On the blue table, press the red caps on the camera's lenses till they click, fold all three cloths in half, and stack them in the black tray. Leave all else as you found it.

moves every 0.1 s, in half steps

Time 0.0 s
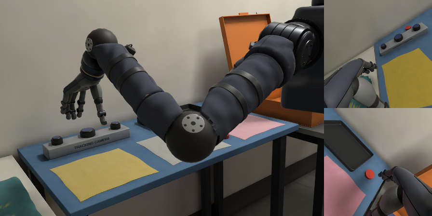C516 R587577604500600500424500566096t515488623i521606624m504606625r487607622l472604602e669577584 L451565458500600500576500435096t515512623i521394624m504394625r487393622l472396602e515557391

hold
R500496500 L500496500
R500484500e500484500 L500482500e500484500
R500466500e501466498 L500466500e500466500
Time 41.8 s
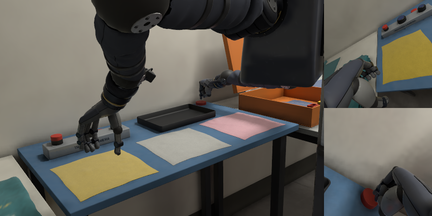C516 R547605659476588540454453575000t521544580i517547624m506543575r490540566l478539560e623565562 L465578437500600500585500447057t515490624i521417626m504417625r487417622l472415609e496496351

R498520501
R500518500
hold
R500502500
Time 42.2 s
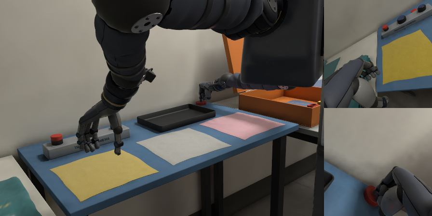C516 R547608659476588540454453575000t521544580i517547624m506543575r490540566l478539560e621566561 L465578437500600500585500447057t515490624i521417626m504417625r487417622l472415609e496496351

hold
Ri500502501
R502500496
R508500483
R513500468
R515500460i500499500
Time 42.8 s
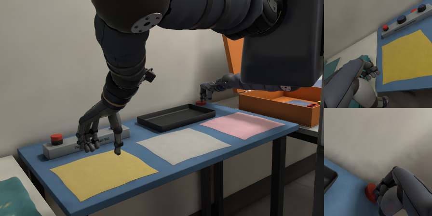C516 R548608656476588540454453575000t521544580i517549625m506543575r490540566l478539560e623567558 L465578437500600500585500447057t515490624i521417626m504417625r487417622l472415609e496496351

R516500457
R517500459
R517500459
R517500459
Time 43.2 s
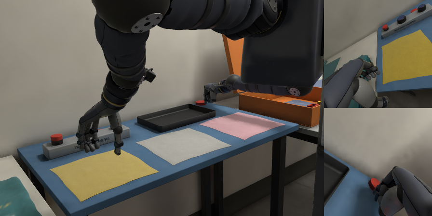C516 R552608646476588540454453575000t521544580i518547624m506543575r490540566l478539560e629570550 L465578437500600500585500447057t515490624i521417626m504417625r487417622l472415609e496496351

R514496463
R511484472
R507474481
R503470493495498496500
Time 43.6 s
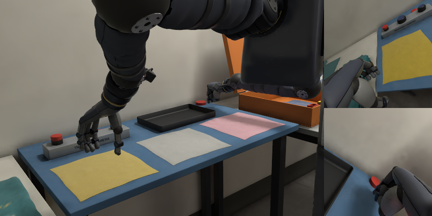C516 R555605640476588540454453575000t521544580i518547624m506543575r490540566l478539560e634571545 L465578437500600500585500447057t515490624i521417626m504417625r487417622l472415609e496496351

R498470501489498493500
R494476506481496488500
R493484507473494484500e513448574
R494486509469494481500
